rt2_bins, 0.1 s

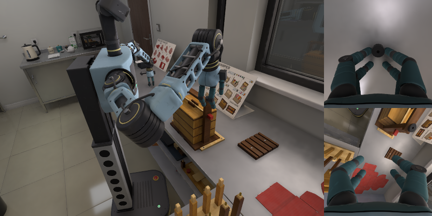R 412 -298 404, 19 15 -97, 64 73 24, 59, tips 18 -38 131, 19 38 131, -19 38 131, -19 -38 131. L 215 726 16, 0 0 -100, -1 100 0, 24, tips 19 20 131, 19 -20 131, -19 -18 131, -19 18 131. Base. Camera 183 -857 753, 6 84 -54, 99 -12 -9

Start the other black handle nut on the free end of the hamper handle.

0 128 128 128 128 128 128 119 128 128 128 128 128 128 128 128 128 128 128 128 128 128 129 128 128 128 239 128 126 127 128 131 126 128 131 127 128 125 127 128 128 128
